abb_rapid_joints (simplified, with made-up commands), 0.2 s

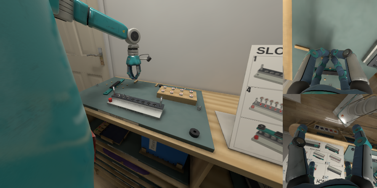R joints 127 60 -104 112 -54 76 155, 383 -168 317, 0 0 -100, 0 100 0, 126, tips 0 -73 123, 72 0 123, 0 72 123, -72 0 123. L joints 51 90 -67 88 -83 70 -78, 416 558 87, 2 -1 -100, 6 -100 2, 10, tips 0 13 123, 12 0 122, 0 -11 122, -12 0 122. Torso joints 486. Base. Head 55 28. Camera 128 75 268, 51 72 -47, 82 -57 0
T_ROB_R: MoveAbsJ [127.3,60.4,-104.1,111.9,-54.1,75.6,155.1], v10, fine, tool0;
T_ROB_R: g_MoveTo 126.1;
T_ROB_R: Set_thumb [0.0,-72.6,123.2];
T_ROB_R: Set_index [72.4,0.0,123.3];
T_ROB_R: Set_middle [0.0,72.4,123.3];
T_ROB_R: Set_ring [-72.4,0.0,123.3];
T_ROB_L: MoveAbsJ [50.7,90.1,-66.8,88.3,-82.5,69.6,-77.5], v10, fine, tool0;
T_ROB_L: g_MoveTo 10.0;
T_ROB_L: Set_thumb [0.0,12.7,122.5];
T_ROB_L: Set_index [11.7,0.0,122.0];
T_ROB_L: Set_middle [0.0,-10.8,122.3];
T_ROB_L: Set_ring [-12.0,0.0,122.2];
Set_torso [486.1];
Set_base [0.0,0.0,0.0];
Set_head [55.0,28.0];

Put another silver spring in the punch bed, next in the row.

T_ROB_R: MoveAbsJ [127.3,60.5,-104.1,111.9,-54.2,75.6,155.1], v10, fine, tool0;
T_ROB_L: MoveAbsJ [48.3,94.6,-66.2,100.7,-82.9,65.8,-74.8], v300, fine, tool0;
T_ROB_L: g_MoveTo 0.0;
T_ROB_L: Set_thumb [0.0,7.1,119.7];
T_ROB_L: Set_index [4.1,0.0,117.8];
T_ROB_L: Set_middle [0.0,-1.7,117.6];
T_ROB_L: Set_ring [-4.9,0.0,119.0];
Set_head [54.9,27.9];
